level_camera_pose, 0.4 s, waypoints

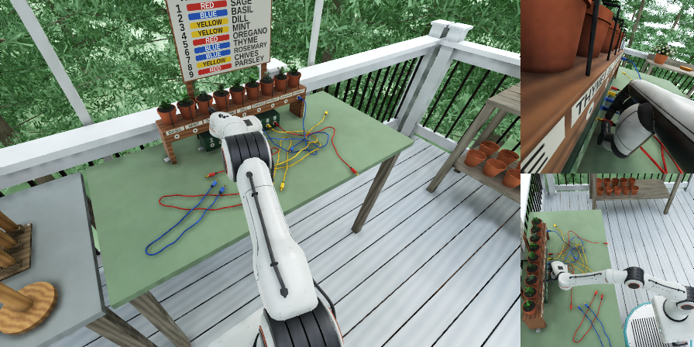R -59 696 980, -5 89 44, 83 -21 52, 0, tips 26 52 155, 26 80 157, 9 64 89, -14 62 79, -31 60 71. Base. Head -33 44. Camera 721, 0 69 72, 100 0 0
R485674495495589544583479552000t500500500i500500500m500500500r500500500l500500500 B500500500 E500500

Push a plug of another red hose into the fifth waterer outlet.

R485674495495589544583479551000t503517490i503486492l500501499
